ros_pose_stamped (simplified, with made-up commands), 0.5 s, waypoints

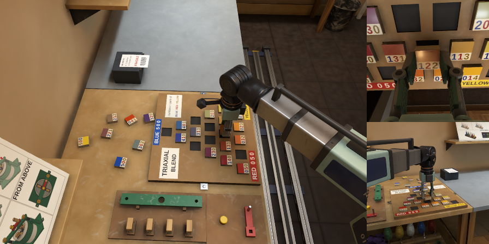R 465 -449 53, 0 0 -100, 0 -100 0, 35. Base. Camera 594 131 842, 2 -60 -80, -100 -3 0
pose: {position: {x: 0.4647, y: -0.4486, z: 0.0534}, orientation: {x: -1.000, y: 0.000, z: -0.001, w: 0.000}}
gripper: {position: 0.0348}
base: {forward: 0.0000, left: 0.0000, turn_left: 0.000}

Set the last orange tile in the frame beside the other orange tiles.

pose: {position: {x: 0.4647, y: -0.4487, z: 0.0306}, orientation: {x: -1.000, y: 0.000, z: -0.001, w: 0.000}}
gripper: {position: 0.0450}
base: {forward: 0.0000, left: -0.0001, turn_left: 0.000}
